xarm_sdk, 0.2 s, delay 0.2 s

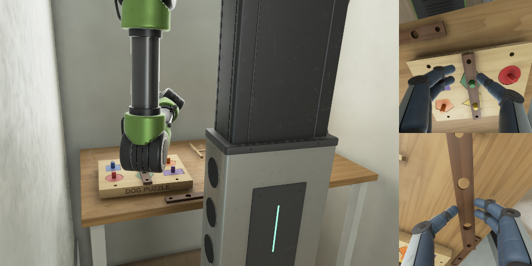R 429 -254 106, -1 1 -100, -81 -59 0, 28, tips 0 -22 145, 12 23 146, -12 23 146. L 371 176 103, 0 0 -100, 25 97 0, 38, tips 0 28 145, 12 -27 147, -12 -27 147. Base. Camera -674 340 563, 90 -30 -31, -30 -95 4
right.set_servo_cartesian([428.8, -254.5, 106.4, 180.0, 0.5, -53.9])
right.set_gripper_position(187)
right.move_thumb(0.0, -21.7, 145.2)
right.move_index(11.5, 23.2, 146.3)
right.move_middle(-11.5, 22.9, 146.5)
left.set_servo_cartesian([370.8, 176.3, 102.8, 179.9, 0.1, 165.5])
left.set_gripper_position(259)
left.move_thumb(0.0, 28.4, 145.0)
left.move_index(11.5, -27.0, 146.7)
left.move_middle(-11.5, -27.3, 146.7)
base.move(0.0, 0.0, 0.0)

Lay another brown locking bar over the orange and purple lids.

right.set_servo_cartesian([460.9, -138.0, 113.4, 180.5, 0.8, -34.0])
right.set_gripper_position(89)
right.move_thumb(0.0, -13.7, 142.8)
right.move_index(11.5, 18.0, 144.8)
right.move_middle(-11.5, 15.7, 144.6)
left.set_servo_cartesian([370.9, 176.2, 102.8, 179.9, 0.1, 165.5])
left.set_gripper_position(258)
left.move_thumb(0.0, 28.5, 144.9)
left.move_index(11.5, -27.2, 146.6)
left.move_middle(-11.5, -26.8, 146.7)
